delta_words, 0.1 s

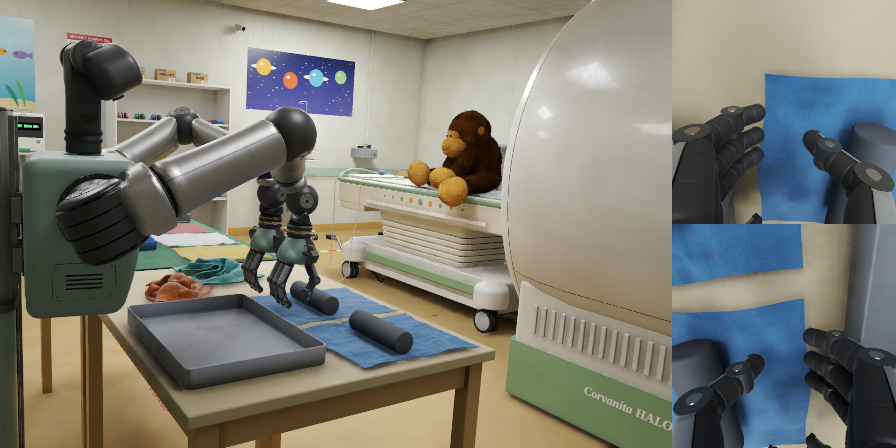R -79 380 1347, -3 100 -1, -85 -4 -53, 36, tips 0 -28 145, 23 26 146, 0 26 147, -23 27 146. L -160 382 1475, -3 100 -2, 85 4 53, 35, tips 0 27 145, 23 -26 147, 0 -26 147, -23 -26 146. Base. Camera 1233, 1 15 99, 100 -5 0

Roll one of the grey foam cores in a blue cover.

R right 3 down 14 away 1 close 1t500501500i500500500m500499500r500500500 L right 3 down 13 away 1 open 1t500500500i500500500m500500500r500500500 B500500500
